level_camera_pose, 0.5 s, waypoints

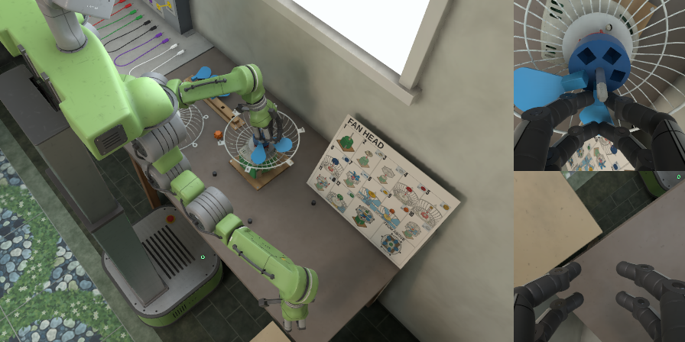R 95 1251 328, 0 100 1, -12 -1 99, 36, tips 19 -26 147, 18 26 146, -18 26 147, -18 -26 147. L 54 1164 869, 33 94 -11, 46 -5 89, 7, tips 18 11 147, 18 -12 147, -18 -6 145, -18 5 145. Base. Camera 1350, 0 84 54, 100 0 0
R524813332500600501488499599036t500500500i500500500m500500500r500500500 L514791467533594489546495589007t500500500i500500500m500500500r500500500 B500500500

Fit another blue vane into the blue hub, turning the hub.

R524813332500600500488500599036r500501500 L511791464526594476577495564000t500488494i502518492m500514493r500486493
